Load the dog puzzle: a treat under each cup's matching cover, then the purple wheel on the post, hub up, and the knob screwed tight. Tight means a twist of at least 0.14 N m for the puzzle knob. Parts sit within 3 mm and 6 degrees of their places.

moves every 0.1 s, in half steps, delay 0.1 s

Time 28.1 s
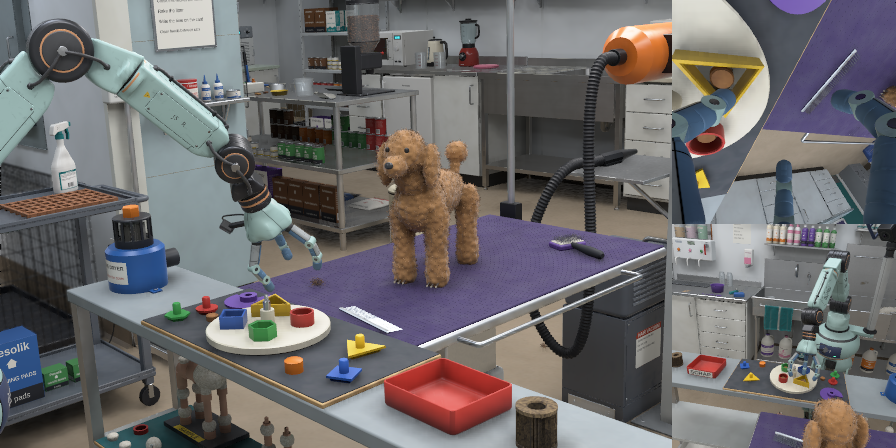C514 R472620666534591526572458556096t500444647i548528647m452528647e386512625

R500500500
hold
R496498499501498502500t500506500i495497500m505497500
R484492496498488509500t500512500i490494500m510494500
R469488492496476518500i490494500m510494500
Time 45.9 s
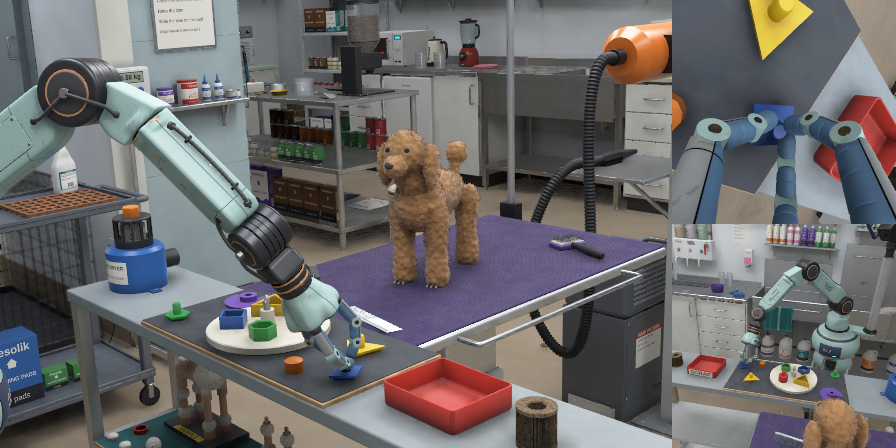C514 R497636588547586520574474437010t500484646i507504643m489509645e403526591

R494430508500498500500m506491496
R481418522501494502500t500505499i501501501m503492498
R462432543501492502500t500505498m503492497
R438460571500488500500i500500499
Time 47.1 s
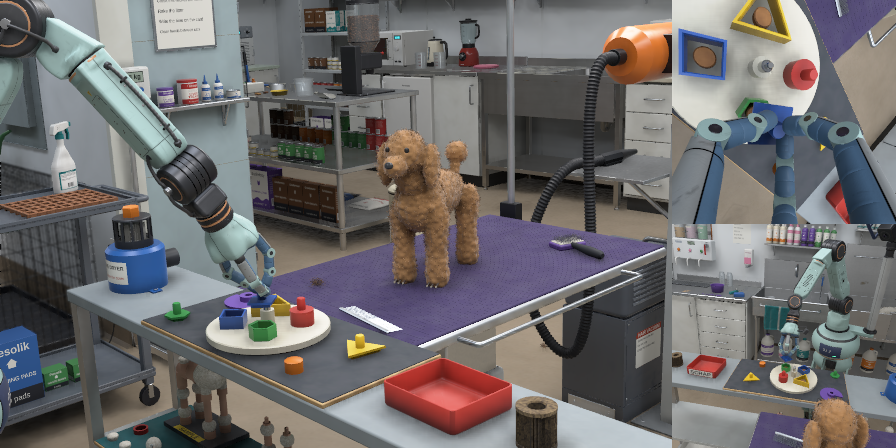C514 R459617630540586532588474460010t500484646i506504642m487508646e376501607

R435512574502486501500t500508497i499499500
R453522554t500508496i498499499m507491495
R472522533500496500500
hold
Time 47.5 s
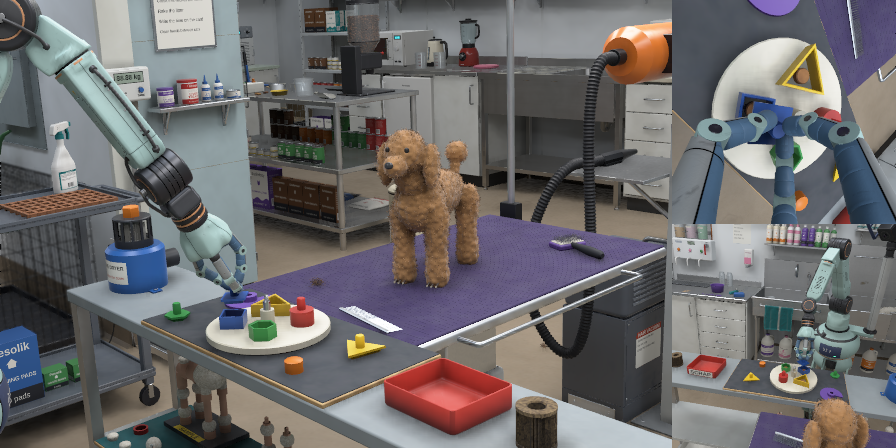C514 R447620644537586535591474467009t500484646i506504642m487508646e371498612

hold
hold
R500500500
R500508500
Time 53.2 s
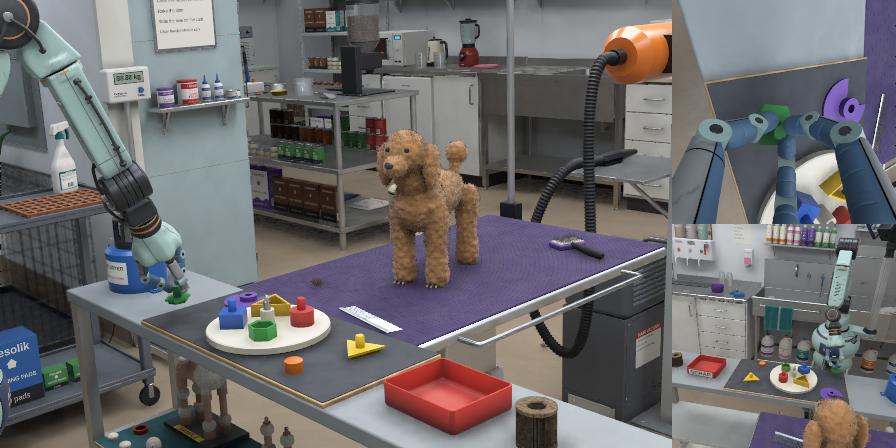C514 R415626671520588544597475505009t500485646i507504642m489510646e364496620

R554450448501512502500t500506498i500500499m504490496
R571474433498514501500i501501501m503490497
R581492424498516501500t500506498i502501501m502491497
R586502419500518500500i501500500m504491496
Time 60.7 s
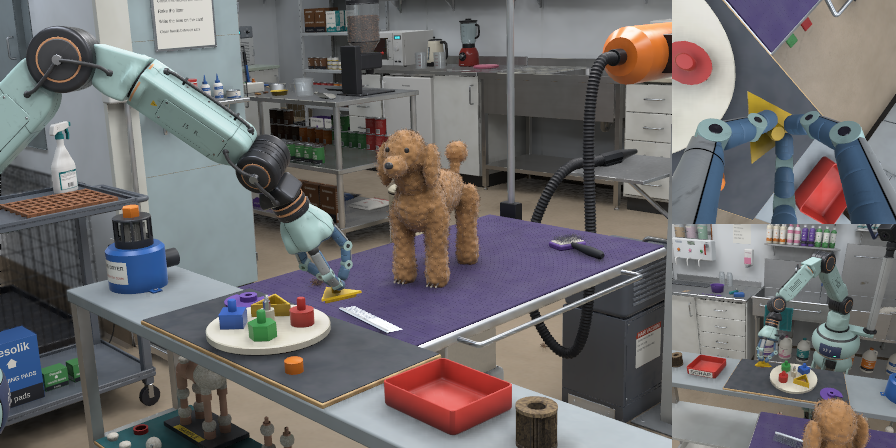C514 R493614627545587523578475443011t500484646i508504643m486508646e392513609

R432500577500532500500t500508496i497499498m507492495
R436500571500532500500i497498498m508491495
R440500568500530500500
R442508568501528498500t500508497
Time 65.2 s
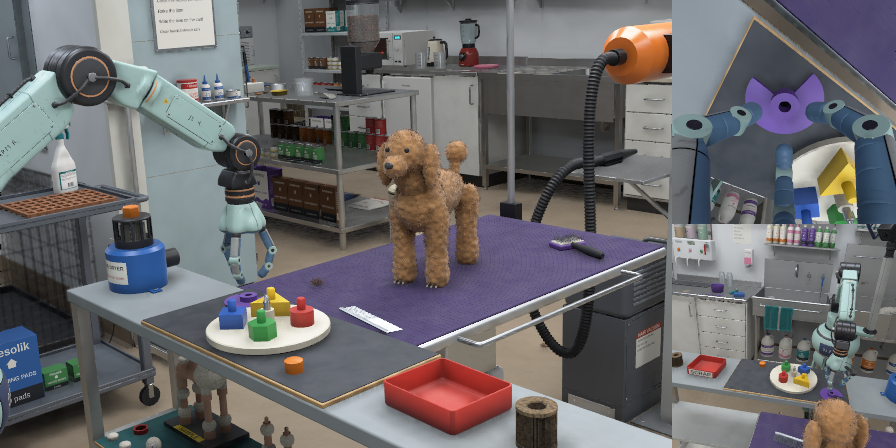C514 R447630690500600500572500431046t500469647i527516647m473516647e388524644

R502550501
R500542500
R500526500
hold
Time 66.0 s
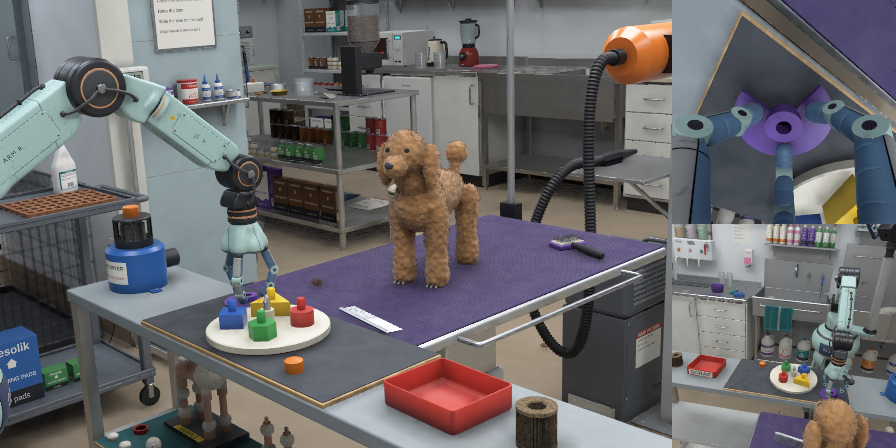C514 R448640690500600500572500431043t500471647i526515647m475515647e391529646

Rt500505500i496498500m505497500
Rt500505500i496498500m505497500
Rt500505500i496498500m505497500
Rt500500499i496498500m500500499
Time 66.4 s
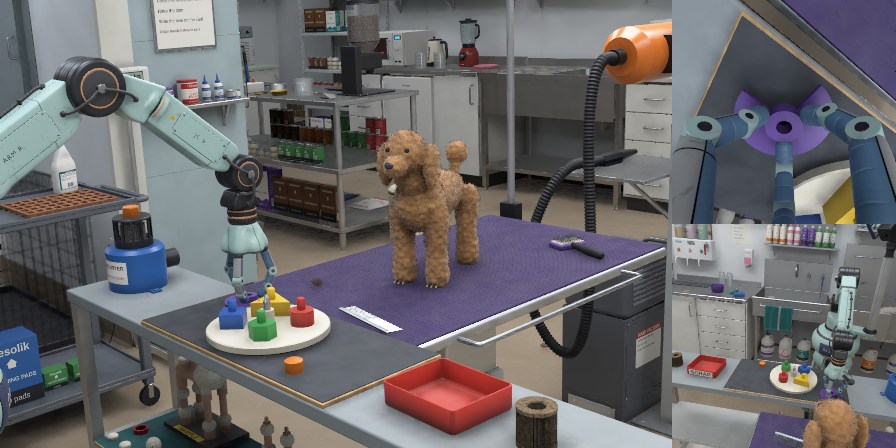C514 R448640690500600500572500431032t500476647i521512647m479512647e391529646

Rt500503499i497498499m504497498
Rt500508497i491495496m511494495
Rt500512496i489493494m514492494
R500498500
R500478500t500510496
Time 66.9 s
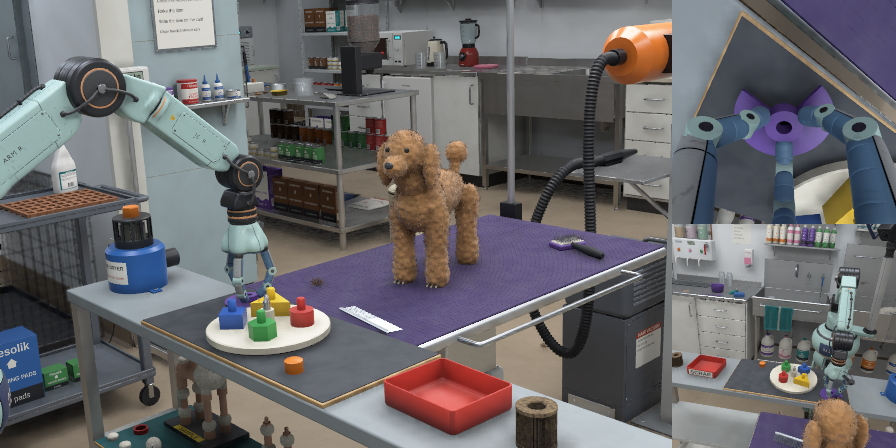C514 R448640690500600500572500431030t500477647i520512646m480512647e391529646

R500450500i489494495
R500426500
R499416498
R505416480500498500500
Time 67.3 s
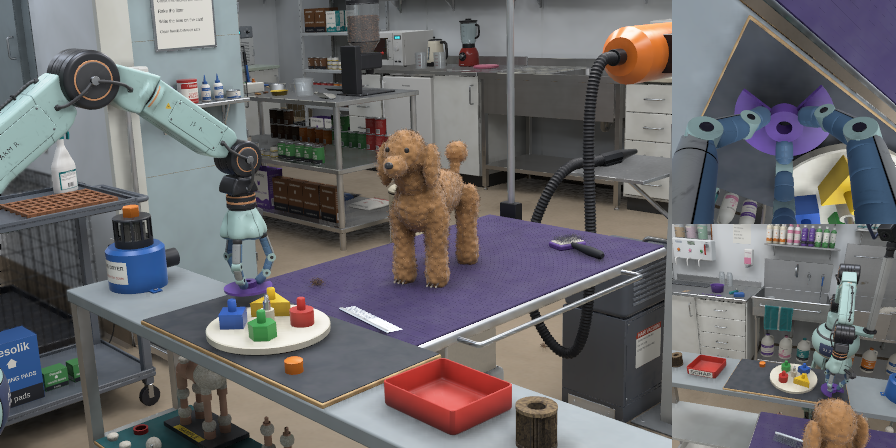C514 R448630690500600500572500431030t500477647i520512646m480512647e388524644

R512420460500496500500
R522446428500494500500t500511495i488493494m514491493
R529476401500494500500t500512495i486492493m516490492
R532494388498492501500i487492494m515490493
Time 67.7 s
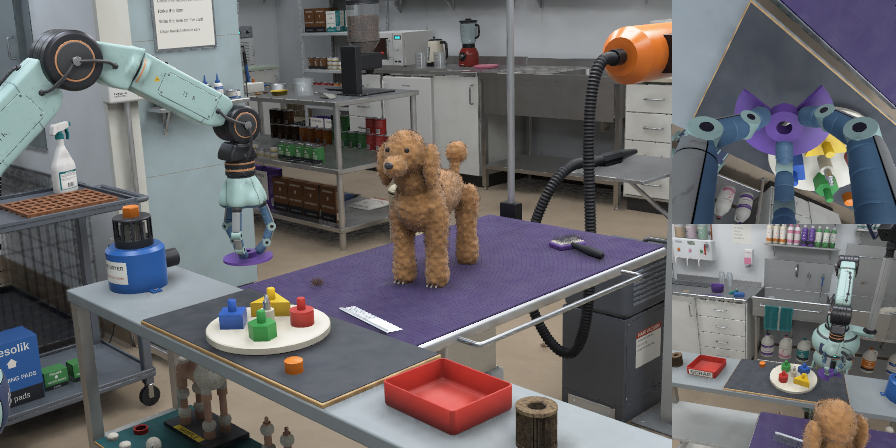C514 R450614681501600500574500433030t500478647i520512646m480512647e384516637

R533498385498490501500t500509496i490493495m513492494
R532502390500492500500t500510496i489493495m513491494
R530506397500494500500t500509496m512492494
R523514417498494501500i489494495
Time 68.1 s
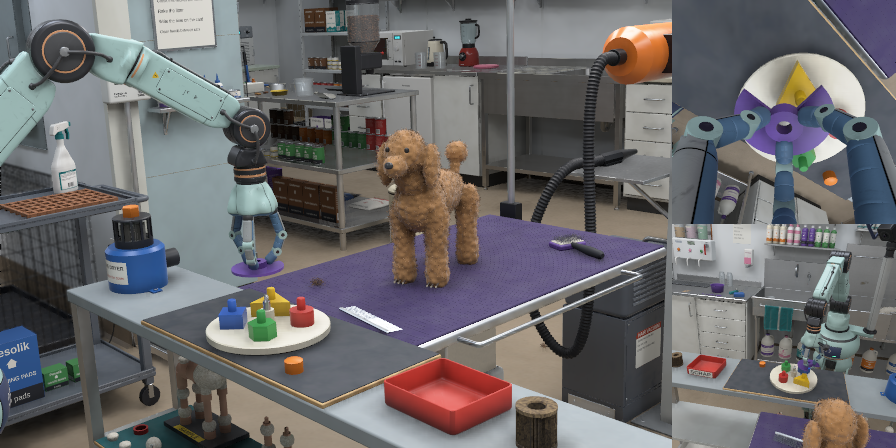C514 R457614656501600500578500438030t500477646i520511646m480512647e386512626

R516522444
R509518471
R504508491
hold
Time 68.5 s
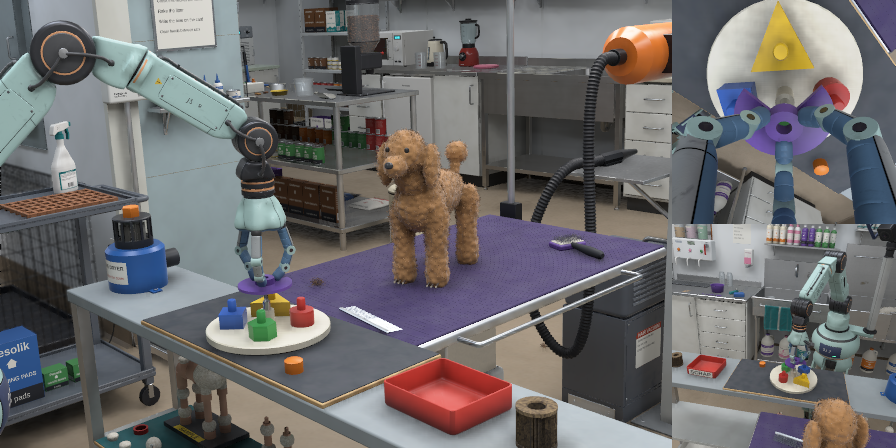C514 R461617643500600500580500440030t500477646i520512646m480511647e388513621

hold
hold
hold
R500514500498498501500
R500528500
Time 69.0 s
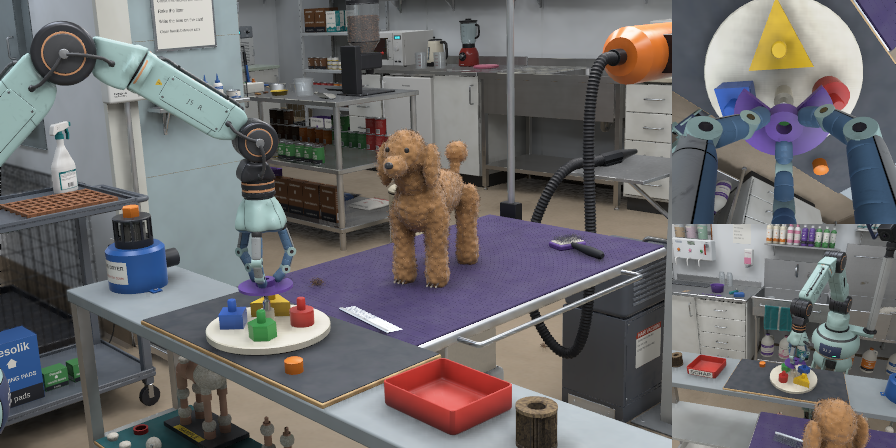C514 R461618643500600500580500440030t500477646i520512646m480511647e389513621

R500530500
R500522500
R500520500
R498520501
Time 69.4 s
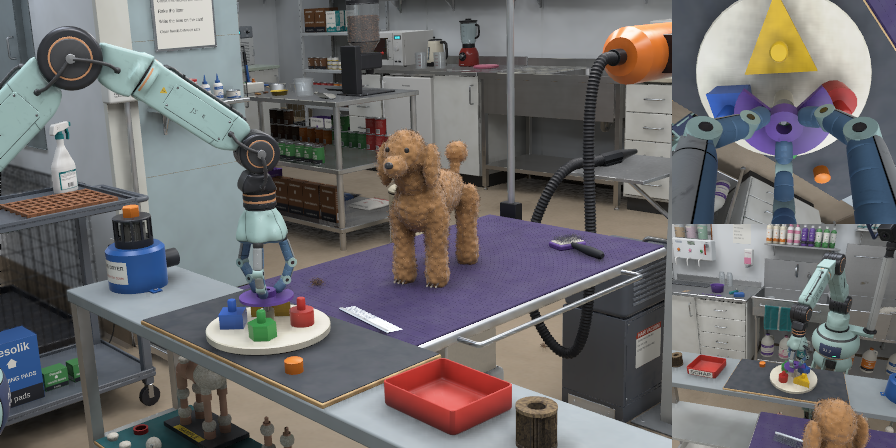C514 R461623643500600499580499440030t500477646i520512646m480511647e391515622

R498522501
R500520500
hold
hold
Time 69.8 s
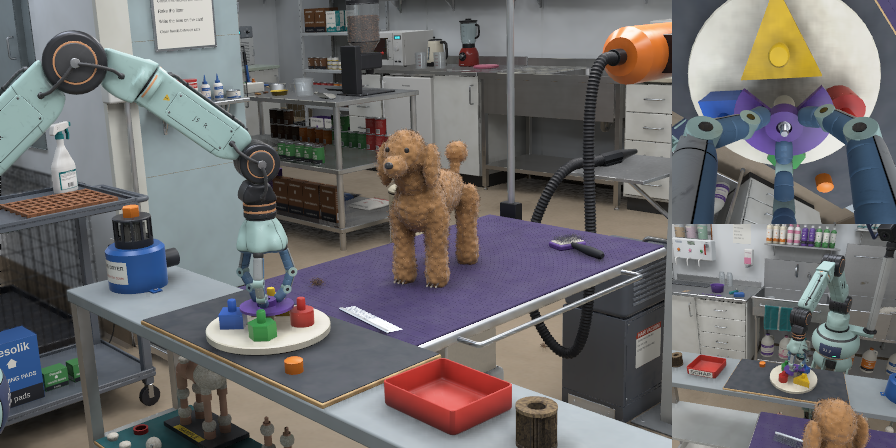C514 R461628643500600499580499440030t500477646i520512646m480511647e392517622

R499500498
hold
R500500500t500507498i492495497m509494496
Rt500502499i497498499m503498499
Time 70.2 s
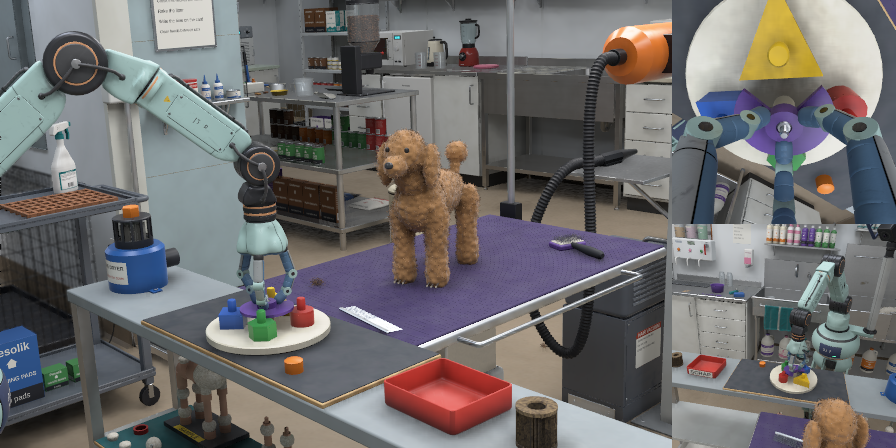C514 R461628643500600499580499440030t500477646i520512646m480511647e392517622

R500498500t500499500i501501500m499501500
R500498500t500497500i503502500m497502500
Rt500495500i504503500m496502500
Rt500493500i506504500m494504500
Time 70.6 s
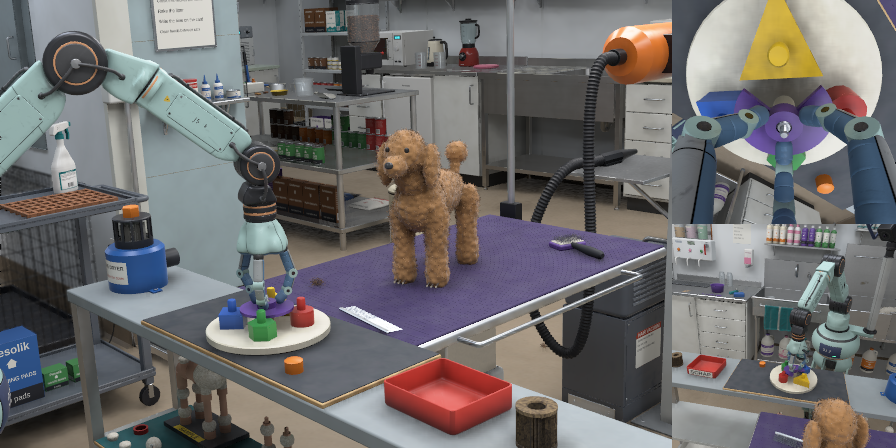C514 R461628643500600499580499440034t500475647i521513646m478513647e392517622

Ri505502500m495503500
Ri503501500
R503490495500492500500
R505468482500476500500
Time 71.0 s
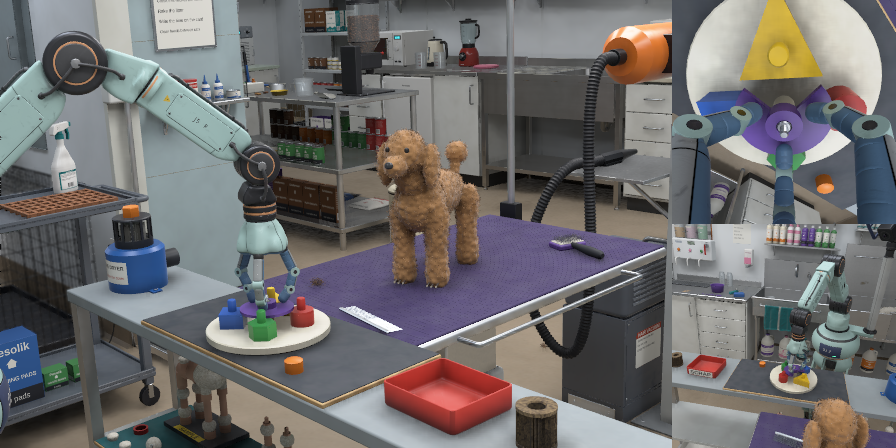C514 R461628643500600499580499440047t500469647i527516646m473516647e392517622

R509458464501456502500
R516468446501432502500
R521486432500416500500
R524494427500408500500
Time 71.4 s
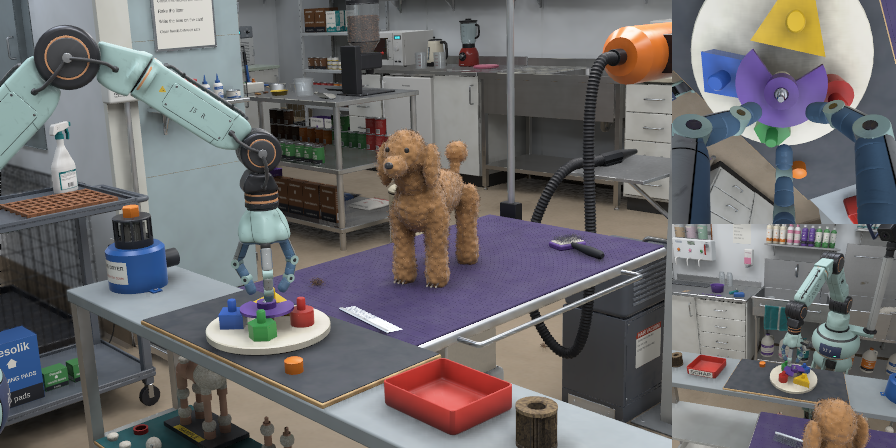C514 R463621635500600499595500469047t500468647i527516646m472516647e391514618

R523498425500406500500
R521500426500406500500
R521502426500408500500
R523502425500406500500
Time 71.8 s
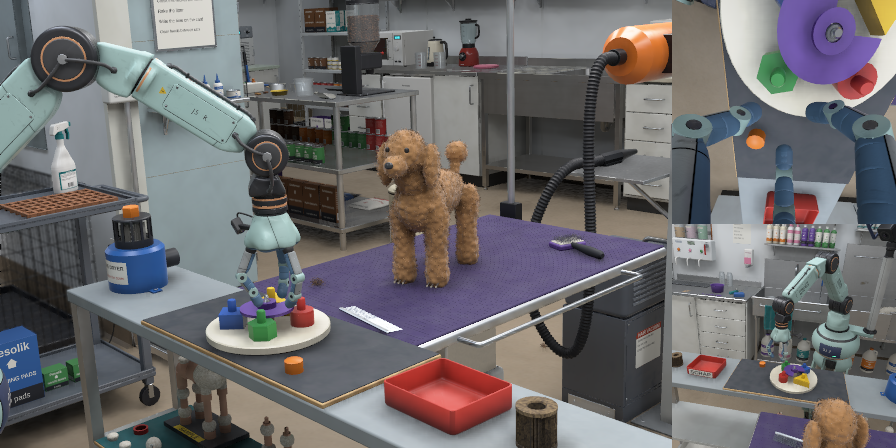C514 R468620620500600500593500537047t500468647i527516646m472516647e393515611

R522512428500410500500
R522526430500420500500
R519540439500438500500
R512544460498466499500
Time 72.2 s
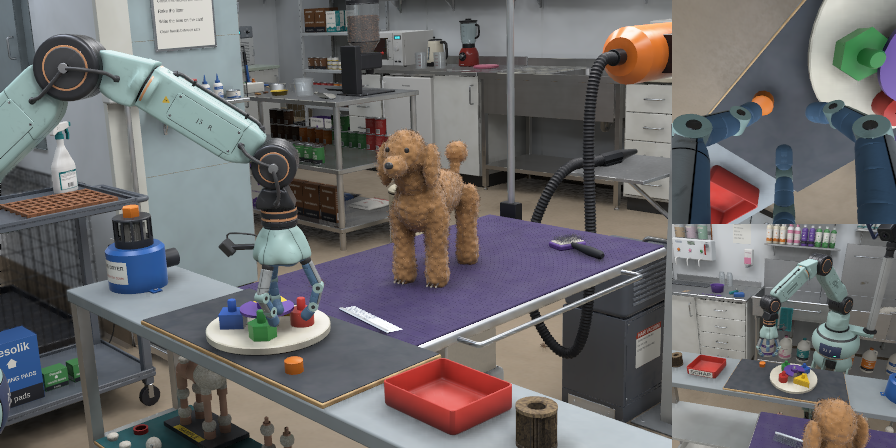C514 R473623603500600500550500586047t500468647i527516646m472516647e397519604

R505536480498488499500
R500516494
hold
hold
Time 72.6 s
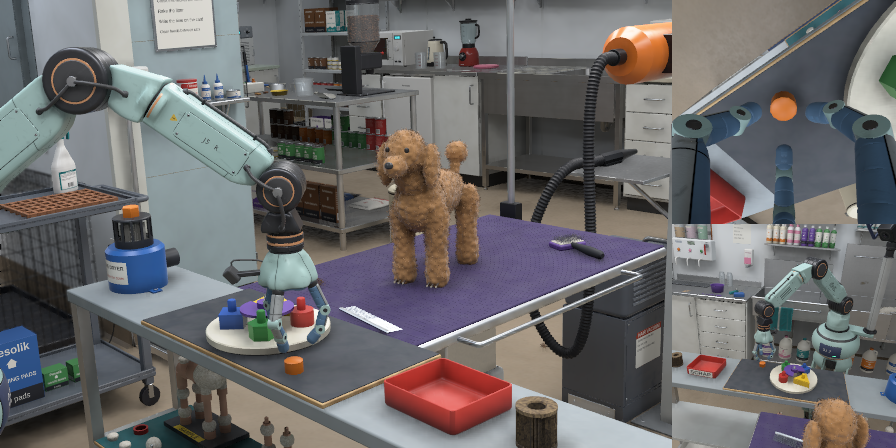C514 R475630598500600500536500593047t500468647i527516646m472516647e401523602

hold
R501524502
R501546502
R501550502
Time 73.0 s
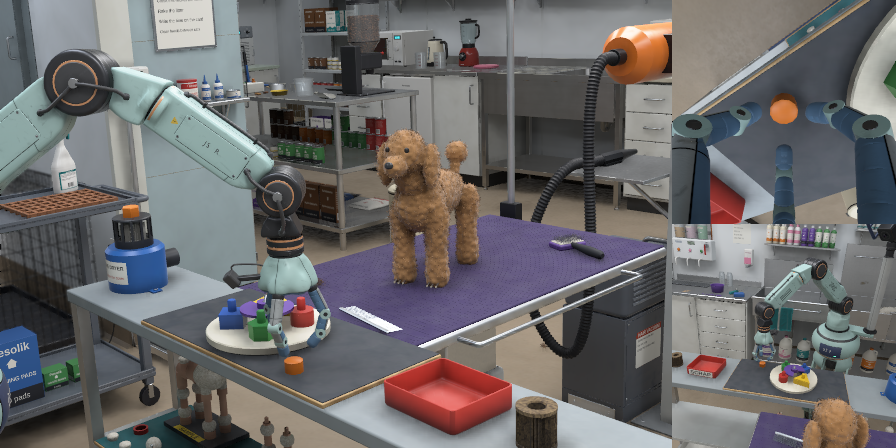C514 R475634598500600500537500593047t500468647i527516646m472516647e401524602

R500540500
R500524500
hold
hold
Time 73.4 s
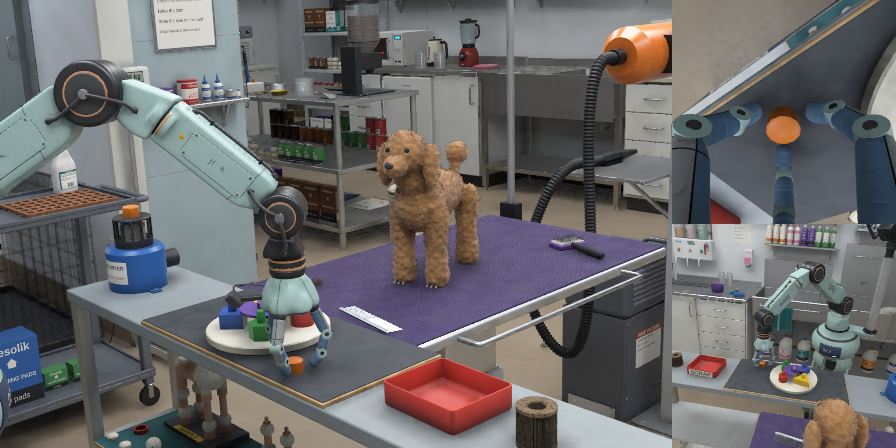C514 R475641598500600500537500593047t500468647i527516646m472516647e404528602

hold
Rt500505500i496498500m505497500
hold
Rt500505500i496498500m505497500
Rt500505500i496498500m505497500
Rt500505500i496498500m505497500
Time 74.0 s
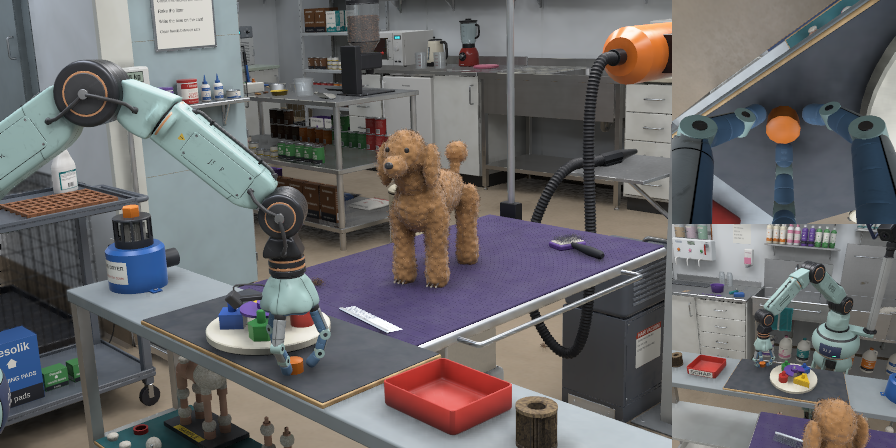C514 R475641598500600500537500593038t500473647i524514646m477514647e404528602

Rt500505500i496498500m505497500
Rt500505500i496498500m505497500
Rt500501500i496497500m501499499
Rt500503499i498498499m504497498
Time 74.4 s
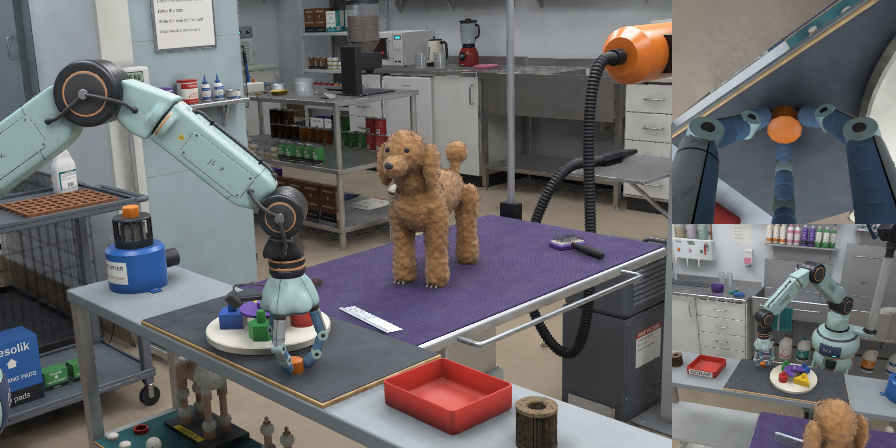C514 R475641598500600500537500593029t500478647i520512647m481511648e404528602

Rt500506497i493496497m508495496
Rt500510496i490495495m512493494
Rt500507497i492496496m509494496
R498486507500492500500
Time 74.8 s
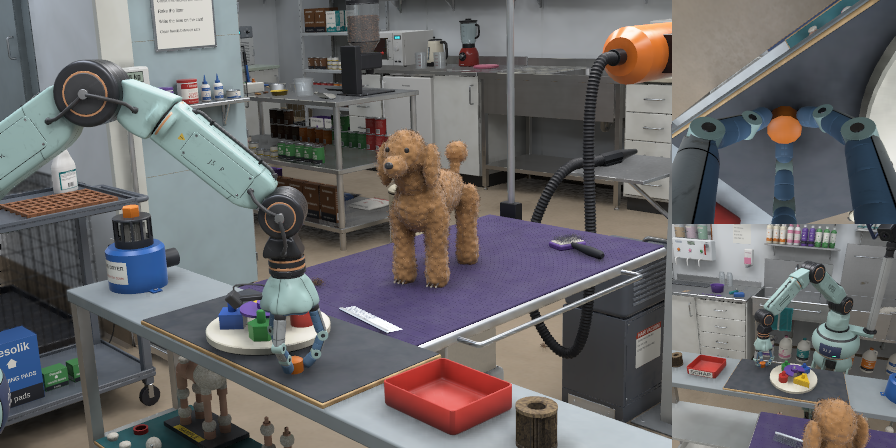C514 R475641598500600500537500593027t500479647i519511647m482511647e404528602

R494460516500478500500
R490446534500456500500
R485452552501430502500
R480460565501414502500
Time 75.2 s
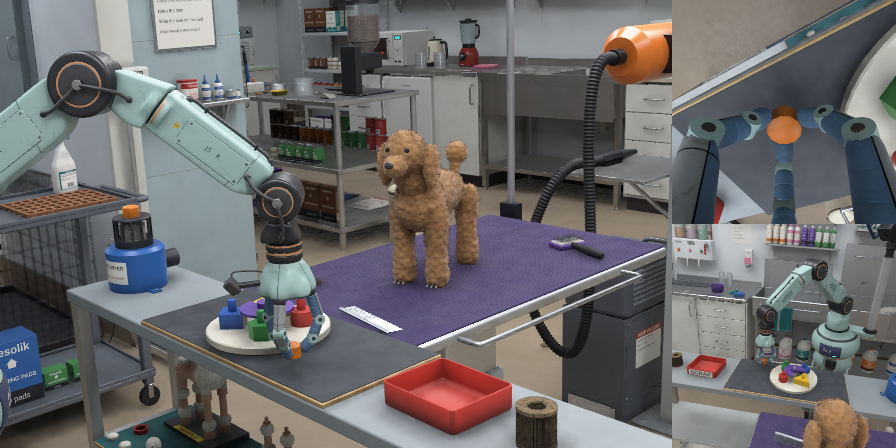C514 R474634602501600500520500598027t500479647i519511646m482511647e401523604

R480466570500408500500t500508497i491495496m511493495
R480470570500408500500t500509496i490494495m512493494
R479472568500408500500t500510496i489494495
R479470568500408500500
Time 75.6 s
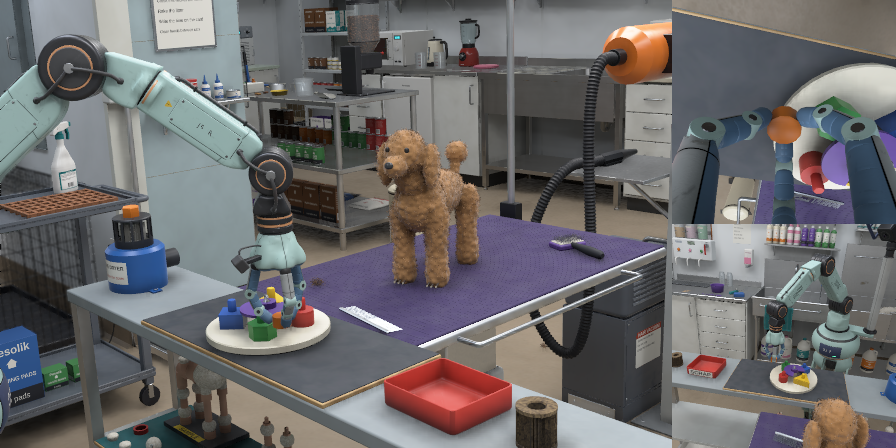C514 R470626616500600500455500589026t500479647i519511646m482511647e396518610

R480472570501408502500m512492494
R480474570501410502500
R480474570502414499500
R479480562502430499500
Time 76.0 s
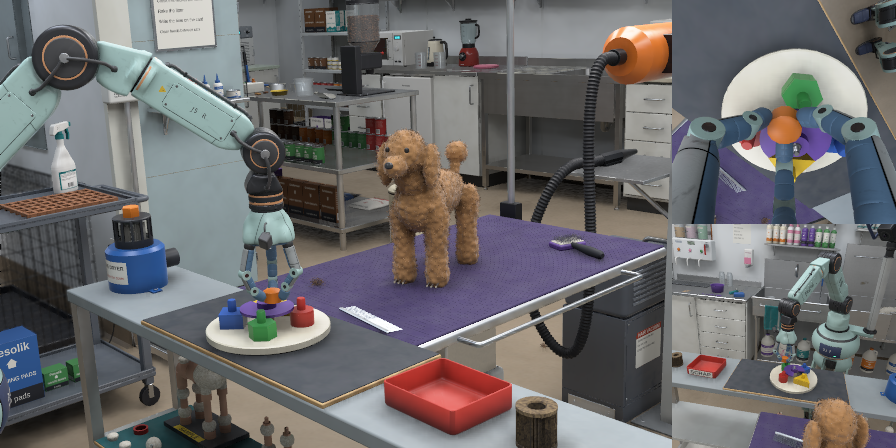C514 R465620631500600500408500540026t500479646i519511646m482511646e391514616

R483490552501452502500
R491498536501474502500
R498500515500490500500t500507497i493496497m508494496
R499500502
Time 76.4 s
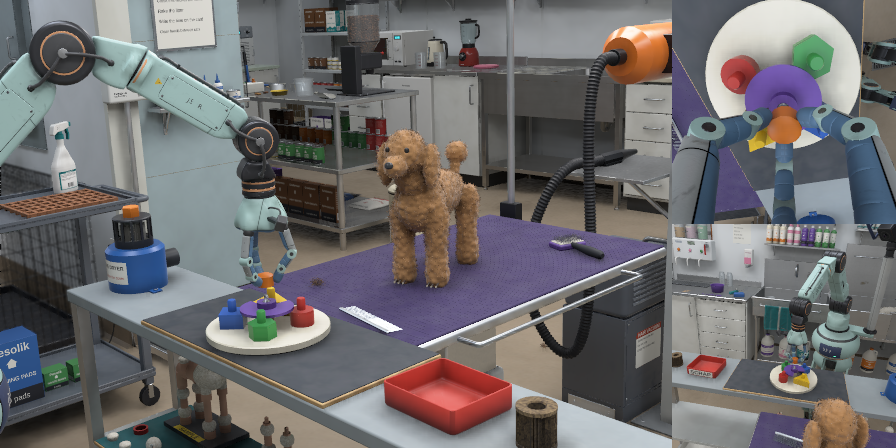C514 R461617642500600500400500502026t500479646i519511646m482511646e389513621

hold
Ri492496497
R500510500
R500526500502500499500
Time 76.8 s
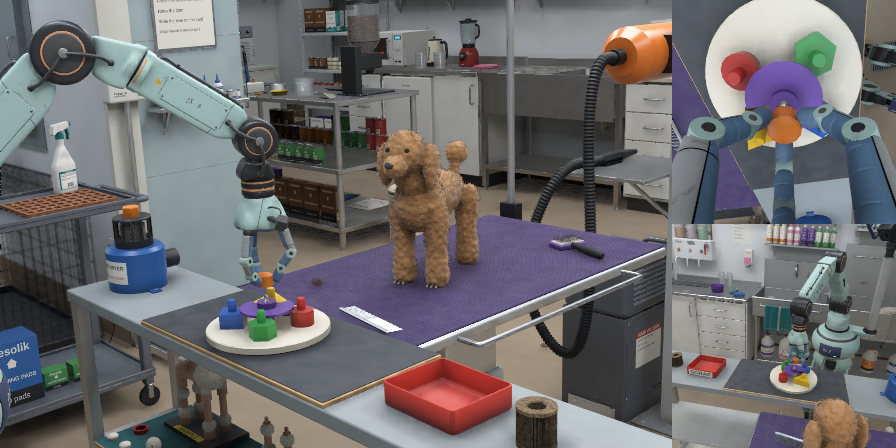C514 R461617643500600500400500501026t500479647i519511646m482511647e388513621

R500532500
R500528500
R500518500
hold
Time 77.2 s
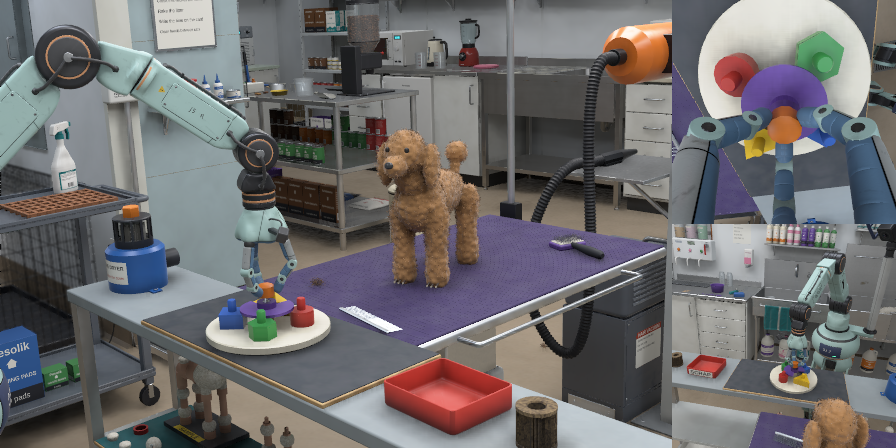C514 R461623643500600501400500501026t500479646i519511646m482511647e390515621

hold
R500502500500530500500t500509496i490494495m510493495
R500502500500564500500i489494495m511492495
R500502500500590500500
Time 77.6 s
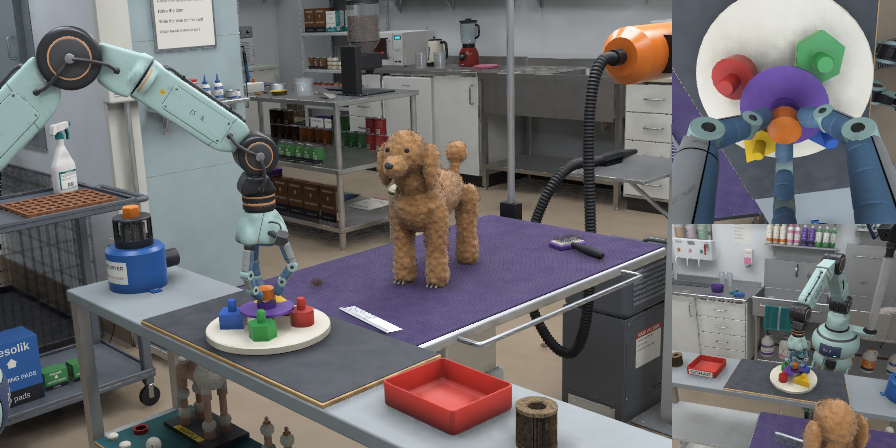C514 R461623643500600501400500509026t500479646i519511646m482511647e391515621

R500502500500606500500
R500502500501616502500
R500502500501618502500
R500502500501618502500
